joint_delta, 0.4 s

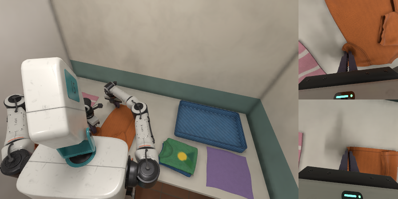R joints 92 -7 -101 43 -96 76 64, 640 11 17, 29 -6 -96, -21 -98 0, 5. L joints 100 36 -104 115 -86 79 41, 394 124 15, 1 0 -100, -59 -81 0, 5. Torso joints 241. Base. Camera -171 -219 887, 72 -1 -69, 4 -100 7

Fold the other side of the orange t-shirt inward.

R504520503529500493510502 L507488504498511512518501 B500500500
